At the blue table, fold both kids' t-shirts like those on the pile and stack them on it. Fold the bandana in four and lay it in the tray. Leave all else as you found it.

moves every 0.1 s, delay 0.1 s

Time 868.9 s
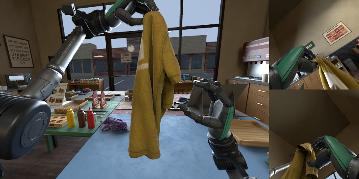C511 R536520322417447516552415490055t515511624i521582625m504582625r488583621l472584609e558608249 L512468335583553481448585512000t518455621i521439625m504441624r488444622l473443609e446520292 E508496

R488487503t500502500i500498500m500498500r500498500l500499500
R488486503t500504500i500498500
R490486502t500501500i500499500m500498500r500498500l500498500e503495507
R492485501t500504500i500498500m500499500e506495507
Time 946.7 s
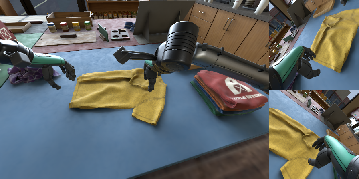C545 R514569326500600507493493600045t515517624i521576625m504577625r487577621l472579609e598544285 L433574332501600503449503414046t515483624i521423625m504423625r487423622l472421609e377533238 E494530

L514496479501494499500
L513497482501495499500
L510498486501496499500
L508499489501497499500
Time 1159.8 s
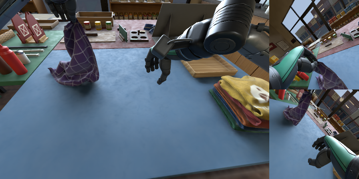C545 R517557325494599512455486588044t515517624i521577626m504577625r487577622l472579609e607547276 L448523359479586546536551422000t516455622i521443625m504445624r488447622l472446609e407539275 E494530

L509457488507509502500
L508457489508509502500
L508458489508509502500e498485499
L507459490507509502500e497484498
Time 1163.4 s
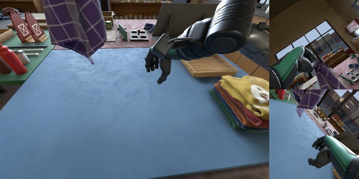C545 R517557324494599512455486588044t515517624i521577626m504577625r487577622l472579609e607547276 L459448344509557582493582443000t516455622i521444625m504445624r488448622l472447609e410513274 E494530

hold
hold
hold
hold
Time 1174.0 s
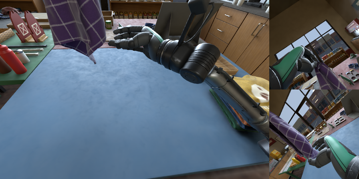C545 R487531330401510509509497600043t515518624i521576626m504576625r487576622l472578609e598573271 L459448344509557582493582443000t516455622i521444625m504445624r488448622l472447609e410513274 E494530

Re519466504
R500499500e516467504
Re513468503
R501499500500500500500e511470502
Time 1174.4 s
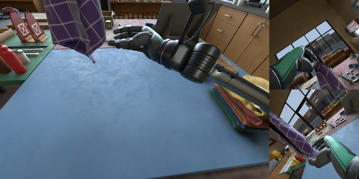C545 R487531330401510509509497600043t515518624i521576626m504576625r487576622l472578609e606559273 L459448344509557582493582443000t516455622i521444625m504445624r488448622l472447609e410513274 E494530

R501499500e509471501
Re507472501
Re505476501
hold
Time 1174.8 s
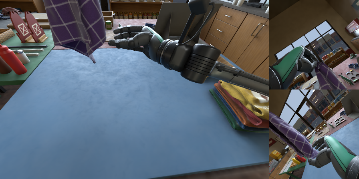C545 R487531331401509509509497600043t515518624i521576626m504576625r487576622l472578609e610547274 L459448344509557582493582443000t516455622i521444625m504445624r488448622l472447609e410513274 E494530

hold
hold
hold
hold
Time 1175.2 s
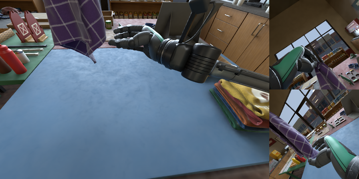C545 R487531330401510509509497600043t515518624i521576626m504576625r487576622l472578609e611543273 L459448344509557581493582443000t516455622i521444625m504445624r488448622l472447609e410513274 E494530

hold
hold
hold
hold
hold
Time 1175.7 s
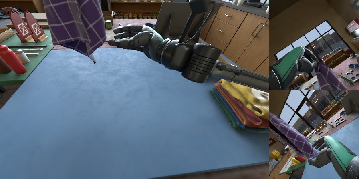C545 R487531330401510509509497600043t515518624i521576626m504576625r487576622l472578609e611543274 L459448344509557582493582443000t516455622i521444625m504445624r488448622l472447609e410513274 E494530

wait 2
R497498498500501499500
R493497495499502499500
R489496492498502498500
R487496492498502497500e491493511
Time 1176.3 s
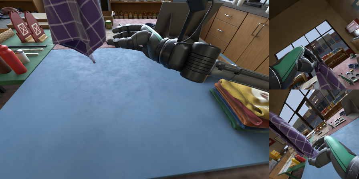C545 R486530330401511511510497599043t515518624i521576626m504576625r487576622l472578609e609543275 L459448344509557582493582443000t516455622i521444625m504445624r488448622l472447609e410513274 E494530

R486496492498502497500e488492513
R486496493498502497500
R486497494499502497500
R486497496
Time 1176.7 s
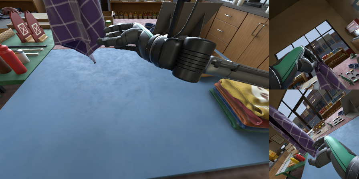C545 R480529326402515513513500599043t515518624i521576626m504576625r487576622l472578609e605541280 L459448344509557582493582443000t516455622i521444625m504445624r488448622l472447609e410513274 E494530

R487499498500501499500
R489499500
R491500502
R492500503
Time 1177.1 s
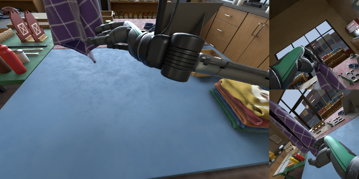C545 R475529325403517515515499599043t515518624i521576626m504576625r487576622l472578609e599541284 L459447344509557582493582443000t516455622i521444625m504445624r488448622l472447609e410513274 E494530

R495500504
R497499506500501500500
R498499508500502500500
R498499510500503500500e495498504
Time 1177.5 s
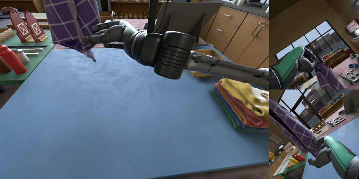C545 R472529327403517515515500599043t515518624i521576626m504576625r487576622l472578609e597541286 L459447344509557582493582443000t516455622i521444625m504445624r488448622l472447609e410513274 E494530

R498500511500503500500e494498504
R498500510500503500500e494499503
R499500509500503501500e495500503
R500499507e496500502
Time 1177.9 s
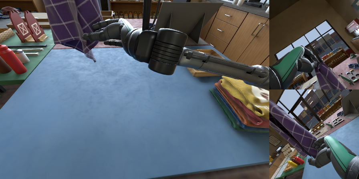C545 R471529332403518519519500598043t515518624i521576626m504576625r487576622l472578609e594541288 L459448344509557581493582443000t516455622i521444625m504445624r488448622l472447609e410513274 E494530

R500500504500501500500
R500499501
hold
hold
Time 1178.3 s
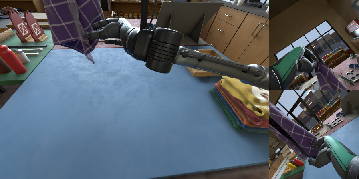C545 R471529334404517521521500598043t515518624i521576626m504576625r487576622l472578609e593541288 L459447344509557582493582443000t516455622i521444625m504445624r488448622l472447609e410513274 E494530

hold
hold
hold
hold
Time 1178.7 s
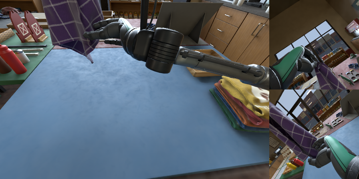C545 R471529334404517521521500598043t515518624i521576626m504576625r487576622l472578609e593541288 L459447344509557582493582443000t516455622i521444625m504445624r488448622l472447609e410513274 E494530

hold
hold
hold
hold
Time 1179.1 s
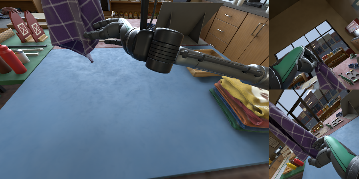C545 R471529334404517521521500598043t515518624i521576626m504576625r487576622l472578609e593541288 L459447344509557582493582443000t516455622i521444625m504445624r488448622l472447609e410513274 E494530

hold
hold
hold
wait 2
R498500500500504500500
